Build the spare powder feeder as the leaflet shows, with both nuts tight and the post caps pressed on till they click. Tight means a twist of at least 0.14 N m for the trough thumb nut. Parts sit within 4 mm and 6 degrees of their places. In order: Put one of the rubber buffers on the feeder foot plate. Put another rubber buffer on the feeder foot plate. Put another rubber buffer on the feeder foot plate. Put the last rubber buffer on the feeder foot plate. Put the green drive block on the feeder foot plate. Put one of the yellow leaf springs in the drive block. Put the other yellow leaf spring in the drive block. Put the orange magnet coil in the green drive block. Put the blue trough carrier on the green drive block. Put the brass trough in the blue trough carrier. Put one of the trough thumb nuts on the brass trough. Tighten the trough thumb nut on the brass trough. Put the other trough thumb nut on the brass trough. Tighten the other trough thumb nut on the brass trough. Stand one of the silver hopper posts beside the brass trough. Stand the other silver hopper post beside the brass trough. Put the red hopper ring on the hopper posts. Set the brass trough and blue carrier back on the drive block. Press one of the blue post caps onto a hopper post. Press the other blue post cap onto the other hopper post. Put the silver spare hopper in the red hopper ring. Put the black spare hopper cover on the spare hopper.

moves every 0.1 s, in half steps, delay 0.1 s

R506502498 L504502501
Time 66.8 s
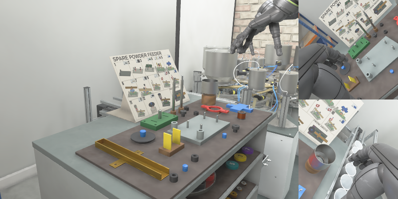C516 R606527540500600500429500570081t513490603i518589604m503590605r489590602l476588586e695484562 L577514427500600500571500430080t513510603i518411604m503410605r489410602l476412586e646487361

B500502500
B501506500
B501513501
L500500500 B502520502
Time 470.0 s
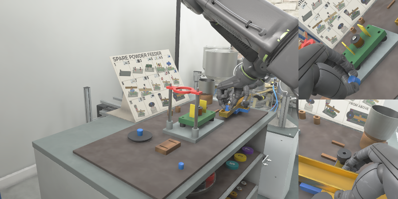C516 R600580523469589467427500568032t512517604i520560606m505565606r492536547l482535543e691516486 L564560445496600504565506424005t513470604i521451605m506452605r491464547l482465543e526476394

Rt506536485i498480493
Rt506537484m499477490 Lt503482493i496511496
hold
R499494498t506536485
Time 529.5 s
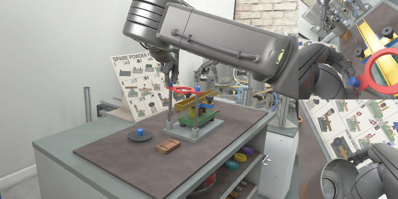C516 R572563559500600500402500519081t513489603i520589604m505589605r492534556l482533550e646520503 L519543467503600505449506414024t512479604i520442605m506442605r491466550l482466545e503493372

L501474496l500500503
L501482496r500500502
Ll500500501
Lr500500502l500500501
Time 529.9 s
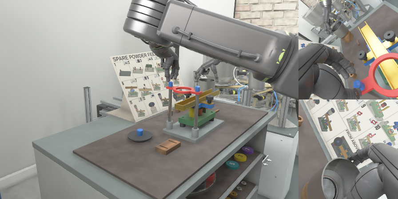C516 R572563559500600500402500519081t513489603i520589604m505589605r492534556l482533550e646520503 L519540467503600505449506414024t513479604i520442605m505442605r491466553l482467548e503492372

hold
Lr500500502
Ll501500501
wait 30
R501500498t500510501i500495501m501494500 L492480494t500504500i500496500m500496500
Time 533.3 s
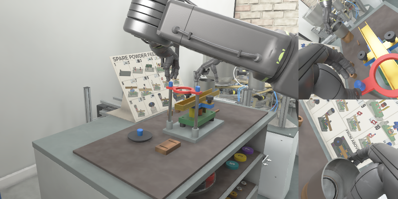C516 R572563559500600500402500519081t513489603i520589604m505589605r492534556l482533550e646520503 L519540467503600505449506414024t513479604i520442605m505442605r491466556l482467550e503492372

Ri500490501m501489500 L480464487
Rt500509501i500494500m500494500 L451476475e495500483
Rt500508502i500498501m500497501 L426504461e486518473
Rt500519502i499493502m500492501r500500498l501500499 L407538452e479538471
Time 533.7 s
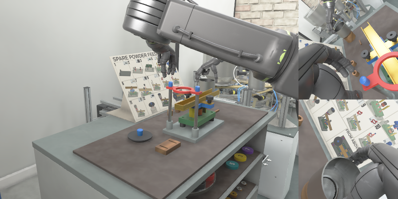C516 R572563560500600500402500519078t513494604i520585605m505585605r492534556l482533550e646520503 L513537464503600505449506414032t513483604i520438605m505438605r491466556l482467550e503492369

Rt500529501i499486503m500486500l501500498 L400556450e477550471
R499500496t501532500i499484503m500484500r500500497 L405572453e480554475
R499496498l500500498 L417586459e483558484
R501478498r500500498l500500498 L439600468e487558491
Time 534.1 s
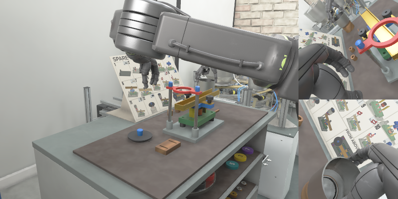C516 R572563559500600500402500519076t512496604i520585605m505585605r492534553l482533548e646520503 L499545458503600506449506414032t513483604i520438605m505438605r491466556l482467550e500498365

R501456498r500500498 L458612479e490564501
R501436496r500500498l501500498 L480616487e494558508
R500422492 L493610492
R492416473r500500498l500500498 L500590494
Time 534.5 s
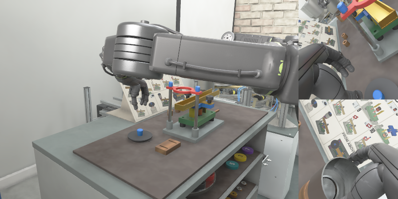C516 R572555559500600500402500519076t513496604i521585605m505585605r492534551l483533545e646517503 L492566455503600505449506414032t513483604i520438605m505438605r491466556l482467550e498510364

R482414451 L501568496
R468418418 L501540496
R457426394t502531499i498483502r500501498l500501499e522470496
R452432377
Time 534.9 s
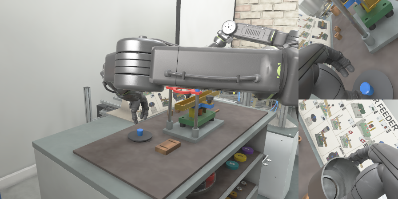C516 R568542549500600500402500519076t513496604i521585605m505585605r492534549l482533544e650512503 L492575455503600505449506414032t513483604i520438605m505438605r491466556l482467550e497514364

R449438369
R447444368
R447448368
R447452368e473472500
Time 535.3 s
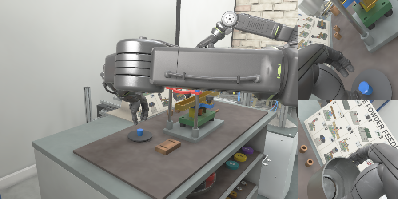C516 R560534531500600500402500519076t513496604i520585605m505585605r492535548l482534543e651509503 L492575454503600505449506414032t513483604i520438605m505438605r491466556l482467550e497515364

R447452368r499501499l500501499
R447454368 L501498498
R447454368
R447454368e442462494
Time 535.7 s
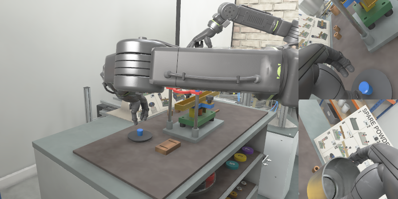C516 R550526508500600500402500519076t513496604i520585605m505585605r491535547l482535542e645503502 L492575454503600505449506414032t513483604i520438605m505438605r491466556l482467550e497515364

R447454368e440446488
R449456369e436436481
R449456369e434426473
R449458369e430430468
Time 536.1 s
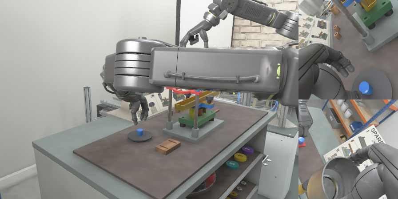C516 R543520490500600500402500519076t513496604i520585605m505585605r491535547l482535542e638497501 L492575455503600505449506414032t513483604i520438605m505438605r491466556l482467550e497515365

R449460369e426426461
R450466371e426428455
R452476379e426438453
R464506406
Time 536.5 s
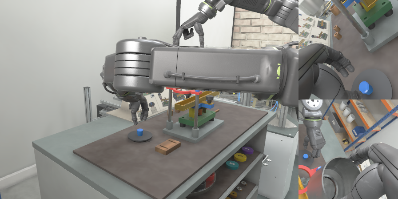C516 R533514466500600500402500519076t513496604i520585605m505585605r491535547l482535542e624482493 L492575454503600505449506414032t513483604i520438605m505438605r491466556l482467550e497514365

R478536438
R491556469
R499556488
R503540497
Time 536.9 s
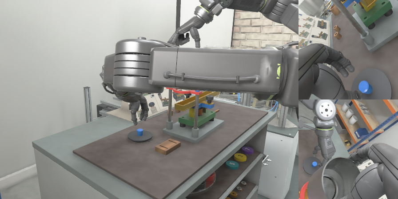C516 R529520458500600500402500519076t513496604i520585605m505585605r491535547l482535542e619481491 L492575454503600505449506414032t513483604i520438605m505438605r491466556l482467550e497514365

hold
hold
hold
hold
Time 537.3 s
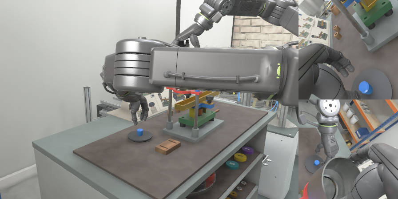C516 R530524458500600500402500519076t513496604i520585605m505585605r491535547l482535542e619483492 L492575454503600505449506414032t513483604i520438605m505438605r491466556l482467550e497514364

hold
hold
L504498501
R502498501502500499500
L504498501
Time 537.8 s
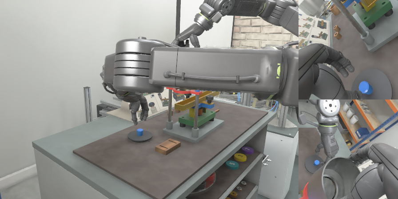C516 R530524458500600500402500519076t513496604i520585605m505585605r491535547l482535542e619483492 L492575455503600505449506414032t513483604i520438605m505438605r491466556l482467550e497514365

hold
hold
hold
R503500497501500502500
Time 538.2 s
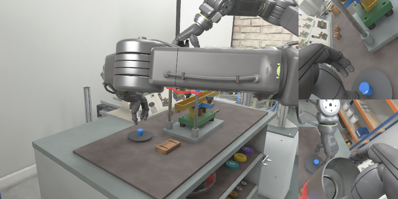C516 R530524459500600500402500519076t513496604i520585605m505585605r491535547l482535542e618483492 L492575455503600505449506414032t513483604i520438605m505438605r491466556l482467550e498514365

R505504496
R506508498
R504510499
R504512499
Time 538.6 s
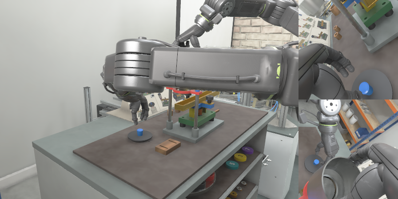C516 R530525459500600501402499519076t513496604i520585605m505585605r491535547l482535542e619484492 L492575455503600505449506414032t513483604i520438605m505438605r491466556l482467550e498514365

R504514499
R504520499
R502528499
R501526498t501530500r500501500
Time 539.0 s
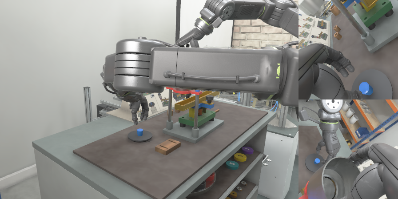C516 R530528459499600501402499519076t513496604i520585605m505585605r491535547l482535542e619485493 L492575455503600505449506414032t513483604i520438605m505438605r491466556l482467550e498514365

R502520499
hold
hold
hold
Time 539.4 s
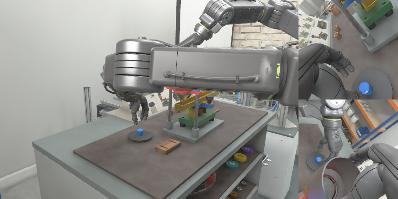C516 R530531459500600501402499519076t513496604i520585605m505585605r491536547l482535542e618487494 L492575455503600505449506414032t513483604i520438605m505438605r491466556l482467550e498514365

Rt500523501i499488502m500488500 L502514499
R501498498t500508501i500496501m500496500 L502530499
Rt500499500i500501500m500501500 L502542499
Rt500499500i500501500m500501500 L502544499
Rt500499500i500501500m500502500 L502540499
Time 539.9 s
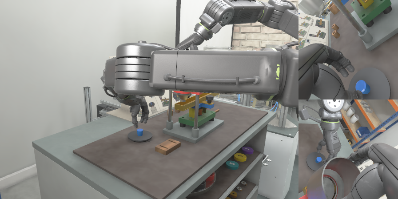C516 R530531458500600501402500519080t513494604i520586605m505586605r491536547l482535542e618487493 L492579455503600505449506414032t513483604i520438605m505438605r491466556l482467550e498518366

R504496499t500499500i500502500m500502500e499494496 L504536499
R504486499t500497499i500503499m500503500 L504524499
R504476499m500502500
R502470499t500498500i500501500
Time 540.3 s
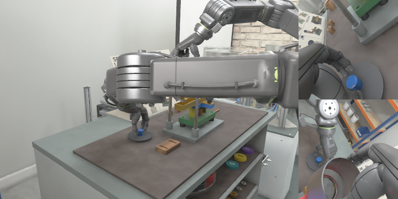C516 R530530458500600501402499519081t513492603i520588605m505589605r491536547l482535542e619485493 L492585455503600505449506414032t513483604i520438605m505438605r491466556l482467550e498521366

R502472499t500498500r500498502l500499503
R502480499r500497503 L501498498
Rr500499505l501498505
Rr500500504l500499502
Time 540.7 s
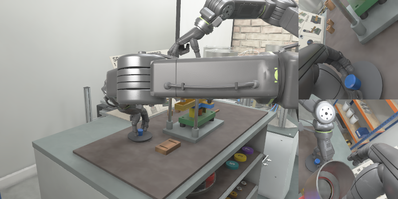C516 R530526458500600501402499519081t513489603i520589604m505589605r491534549l481534545e619484492 L492585455503600505449506414032t513483604i520438605m505438605r491466556l482467550e498521366

Rr500500502l500500501
Rr500500502l500500501
hold
R511490503500496500500r500500502 L502500499t500494500i500506500m500506500
R527474513500490500500r500500502l501500501 Lt500488500i500511500m500511500
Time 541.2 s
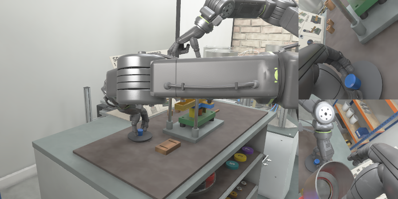C516 R530526459500600501402499518081t513489603i520589604m505589605r491534554l482533548e619484493 L492585455503600505449506414030t513482604i520440605m505439605r491466556l482467550e498521366

R552468527500482500500l501500501 Lt500488500i500512500m500512500
R579474544500476500500l500500501 L502500499t500496499i499502499m500502499
R602488556500472500500l500500501e612532534 Lt501489496i499505498m500504497r500500498l500500499
R612496563500472500500l500500501 Lt502479491i498509496m500508495l500500498
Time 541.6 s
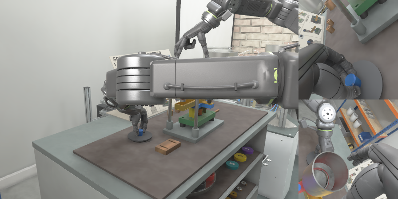C516 R540522464499600501400499507081t513489603i520589604m505589605r491534555l482533549e631487497 L492586455503600505449506414015t513474604i520446605m505447605r491466555l482467550e498521366

R615500566499470498500 Lt503476490i498512496m500511495r500500497
R617502566499470498500 Ll501500498
R617504564499470498500 L502484499i498514495m499512495r500500498l501500498e501486504
R615502565499470498500 L502462499r500500498
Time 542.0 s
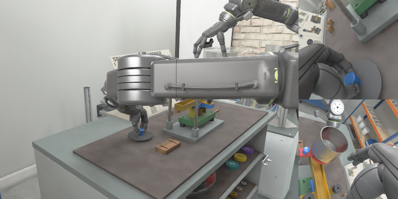C516 R559522475499600501400499490081t513489603i520589604m505589605r491534555l482533550e652495500 L492586455503600505449506414012t513472603i520447605m505447604r491466553l483467547e498521366

R604502557499472498500 L502428499r500500498l500500498
R587500548499478498500 L501396498
R561500532499484498500 L501372498m500510495r500500498l500500498e499434490
R534500517 L501360496e502428491
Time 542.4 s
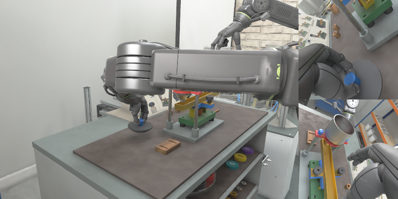C516 R573522483499600500402499478081t513489603i520589604m505589605r491534555l482533550e664501499 L492574455503600505449506414012t513472604i520447605m505448604r492467551l482467545e498516365

L501354496r500499498l500499498e505430494
L501354498e508434500
L501354498e511436503
L501354498e515438508
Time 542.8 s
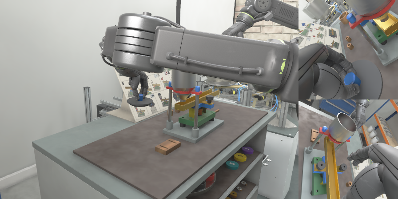C516 R575522485500600500403500476081t513489603i520589604m505589605r491534555l482533550e668503498 L492548455503600505449506414012t513472604i520447605m505448604r492466548l482466543e499502363

L506356498m499510496r500499499l500499499e518438511
L515356500e521440515
L536372502e522442510
L568400503e520446503
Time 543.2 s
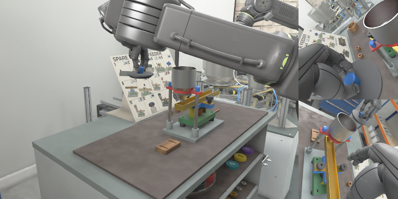C516 R575522485500600500403500476081t513489603i520589604m505589605r491534555l482533550e668503498 L494525455503600505449506414012t513472604i520447605m504448604r492465548l482465542e502491364

L597434505t502478491r500499499
L617464508
L627486507
L629498508e515468500
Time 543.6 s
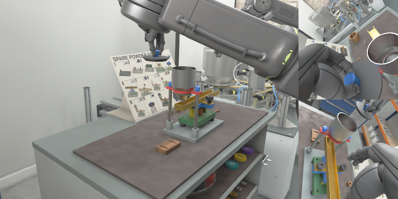C516 R576522485500600500403500476081t513489603i520589604m505589605r491534555l482533550e668503498 L508517457502600505449506414012t513472604i520447605m504448604r492464547l482465542e504485363

L619508507e516470506
L597520505
L568528503
L535532500
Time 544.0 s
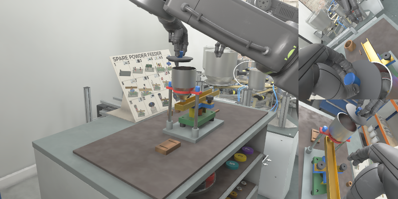C516 R576522485500600500403500476081t513489603i520589604m505589605r491534555l482533550e668503498 L528519458502600505449506414012t513472604i520447605m504448604r492464547l482465542e506480363

L514526498
L503516497
hold
hold
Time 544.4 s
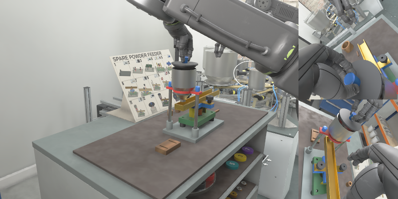C516 R575522485500600500403500476081t513489603i520589604m505589605r491534555l482533550e668503498 L529523458503600505449506414012t513472604i520447605m504448604r492464547l482465542e506481364

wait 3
L499500496
R498500494 L498500494
hold
hold
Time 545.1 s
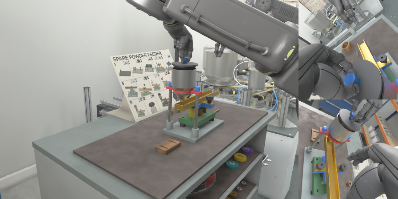C516 R575522485500600500403500476081t513489603i520589604m505589605r491534555l482533550e667503498 L529523458503600505449506414012t513472604i520447605m504448604r492464547l482465542e506481363

hold
R501498498
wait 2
L499498496499500498500
L499500496499500496500
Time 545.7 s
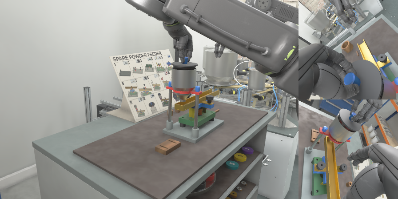C516 R575522485500600500403500476081t513489603i520589604m505589605r491534555l482533550e667503498 L529523458503600505449506414012t513472604i520447605m504448604r492464547l482465542e506481363

L499506496
L499510496
L499514496
L501514498
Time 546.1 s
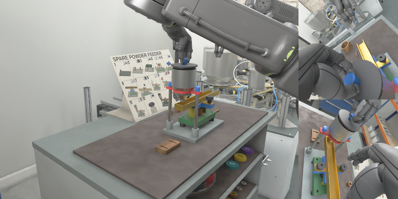C516 R575522485500600500403500476081t513489603i520589604m505589605r491534555l482533550e667503498 L529524458505600505449506414012t513472604i520447605m504448604r492464547l482465542e505483363

L501510498
hold
Lt501478491i497514495m501510496
hold
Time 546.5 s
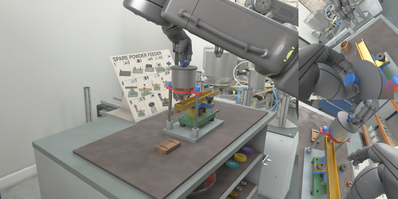C516 R575522485500600500403500476081t513489603i520589604m505589605r491534555l482533550e667503498 L529526458505600505449506414012t512472604i520447605m504448605r492464547l482465542e505483363

hold
R488512489498492501500t500506501i500492501m500495500 Lt501488496i499507498m500505498
R476528482499484502500t500511501i500486501m500489500 L501496496t501500500i501500500m499500500
R461544472499474502500t500512501i500486501m500488500e464498511 Lt500501500i501499500m499499500
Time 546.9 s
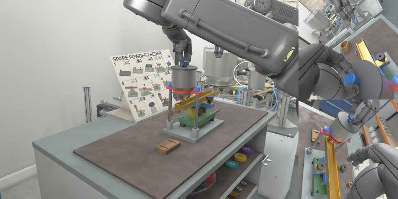C516 R575523484499600500403499474080t513493604i520584605m505586605r491534555l482533550e667503498 L529526458505600505449506414013t512473604i520447605m505447605r492464547l482465542e505483363

R453554466499468504500t500513500i500489500m500488500 Lt500501500i500498500m499499500
R448558463497464505500t500513500i500489500m500488500 Lt500501500i500498500m500498500
R447562461497464505500t500512500i500495500m500488500 L501494498t500502500i500497500m500497500
R448562463497464505500i499497500m500497500 L501476498t500508500i500493500m500493500r500501503l500501503
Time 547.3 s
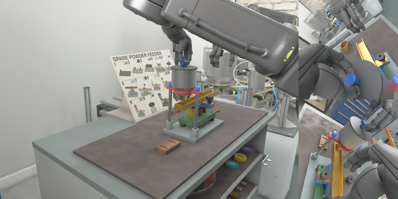C516 R566533479498600498411497455045t513510604i520568606m505568605r491534555l482533550e659504501 L529525458505600505449506414018t512475604i520444605m505445605r492464547l482465542e505483363

R451562466497466505500t500501500i500498500m500499500 L500456494i500495500
R458560471497472505500t500502500i500497500m500498500 L497450468500494500500m501496500r500501506l501502505e506476471
R466560477499478504500t501512498i500492499m500491498r500500498l500500499 L496458435498490501500r500501504l500501502e504472436
R478556481501486504500t500502500i500498500m500498500r501500500l501500500 L492476402497484503500r500500503l501502503
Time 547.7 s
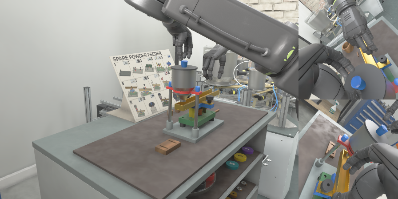C516 R558543474496600496420494440035t513516604i520564605m505564605r491534555l482533550e650507503 L528519454504600505451506413031t512482604i520439605m505439605r492466552l482467547e506480359

R487552485501490502500t500498500i500501500r500500501 L491492384497480503500r500500502
R493548492r500500501l500500501 L488502374495478504500
R497542497 L488508374494478502500l500500501
R499528498 L488510374492480502500r500500501e510516378
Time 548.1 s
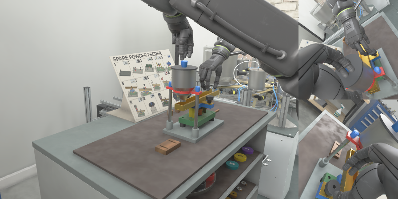C516 R556551473496600496423494437037t513515604i520564605m505565605r492534555l482533550e648510503 L527518438502600504460504408031t512483604i520439605m505439605r492466554l482468549e505478345

L490512380494480502500
R501504498 L493510396495482504500r500501501l500499501
L495508418495486504500
R502500499 L498504451
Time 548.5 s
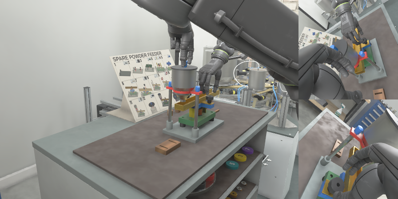C516 R556554472496600496423494437038t513514604i520565605m505565605r492534555l482533550e647511503 L525520419500600502470502404031t512483604i520439605m505439605r492466555l482467550e507482325

L499502475
hold
hold
hold
